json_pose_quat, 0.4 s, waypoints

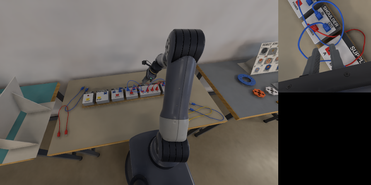R 538 13 167, 6 49 -87, 95 -30 -10, 23. Base. Head -10 54. Camera 13 140 770, 58 -10 -81, -18 -98 0
{"arm": {"position": [0.538, 0.013, 0.167], "rotation": [0.186, -0.788, -0.561, -0.171], "gripper": 0.023}, "base": [0.000, 0.000, 0.000], "head": [-0.176, 0.943]}

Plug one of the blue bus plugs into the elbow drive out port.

{"arm": {"position": [0.501, -0.046, 0.188], "rotation": [0.237, -0.889, -0.365, -0.143]}, "head": [-0.174, 0.943]}
